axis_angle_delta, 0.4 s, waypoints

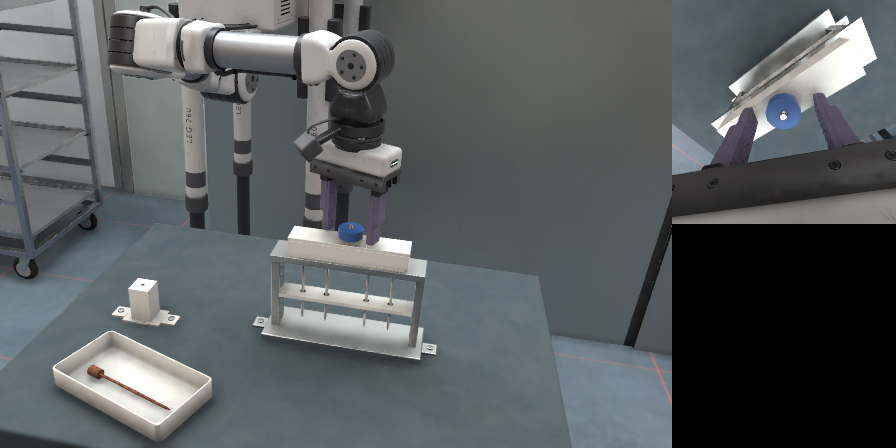R 660 382 183, 1 0 -100, -29 -96 0, 60. Base. Camera 1385 561 562, -86 -24 -45, -29 96 5

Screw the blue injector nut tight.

position: -1.4 -1.3 6.5; rotation: 0.68 -0.70 0.23 0.1
